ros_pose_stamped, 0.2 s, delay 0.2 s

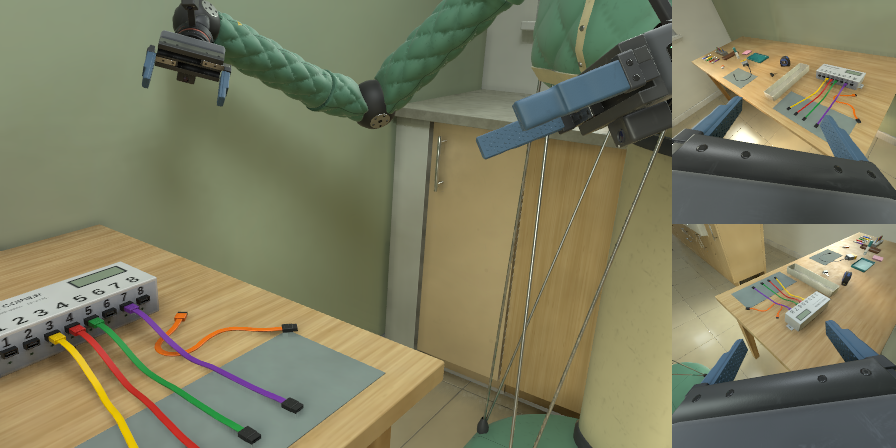R 786 -121 270, 14 87 -47, 97 -2 25, 110. L 539 504 315, 93 -9 -36, -24 -89 -39, 110. Camera 786 938 402, -23 -92 -33, -97 23 2
right_pose: {position: {x: 0.7860, y: -0.1207, z: 0.2702}, orientation: {x: -0.564, y: -0.645, z: -0.437, w: 0.274}}
right_gripper: {position: 0.1100}
left_pose: {position: {x: 0.5394, y: 0.5036, z: 0.3147}, orientation: {x: -0.798, y: 0.213, z: -0.556, w: 0.094}}
left_gripper: {position: 0.1100}

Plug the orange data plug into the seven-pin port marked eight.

right_pose: {position: {x: 0.7855, y: -0.1211, z: 0.2709}, orientation: {x: -0.564, y: -0.645, z: -0.437, w: 0.274}}
left_pose: {position: {x: 0.5519, y: 0.4880, z: 0.3080}, orientation: {x: -0.800, y: 0.236, z: -0.547, w: 0.070}}
